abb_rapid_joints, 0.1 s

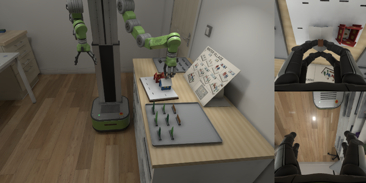R joints -14 -50 90 78 105 165 29, 367 -125 1006, 0 0 -100, 0 100 0, 126, tips 18 -74 147, 18 74 147, -18 74 147, -18 -74 147. L joints 29 39 13 59 123 143 100, 571 472 977, 0 1 -100, -99 -10 0, 8, tips 19 13 146, 18 -11 146, -18 -4 144, -18 7 144. Torso joints 774. Base. Camera 1531 128 1524, -82 10 -57, 11 99 3
T_ROB_R: MoveAbsJ [-14.2,-49.5,89.7,78.1,104.7,165.0,28.9], vmax, fine, tool0;
T_ROB_R: g_MoveTo 126.1;
T_ROB_R: Set_thumb [18.4,-73.8,146.7];
T_ROB_R: Set_index [18.4,73.6,146.7];
T_ROB_R: Set_middle [-18.4,73.6,146.7];
T_ROB_R: Set_ring [-18.4,-73.6,146.7];
T_ROB_L: MoveAbsJ [29.0,39.0,13.1,59.0,123.1,143.4,100.2], vmax, fine, tool0;
T_ROB_L: g_MoveTo 8.0;
T_ROB_L: Set_thumb [18.6,12.6,146.0];
T_ROB_L: Set_index [18.4,-11.4,146.4];
T_ROB_L: Set_middle [-18.4,-3.9,143.6];
T_ROB_L: Set_ring [-18.4,6.6,144.0];
Set_torso [773.5];
Set_base [0.0,0.0,0.0];

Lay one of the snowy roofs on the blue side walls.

T_ROB_L: MoveAbsJ [29.1,39.0,12.7,59.1,123.5,142.8,100.6], vmax, fine, tool0;
T_ROB_L: g_MoveTo 0.0;
T_ROB_L: Set_thumb [18.6,-4.9,137.5];
T_ROB_L: Set_index [18.4,13.6,133.5];
T_ROB_L: Set_middle [-18.4,13.7,133.9];
T_ROB_L: Set_ring [-18.4,-10.5,135.0];
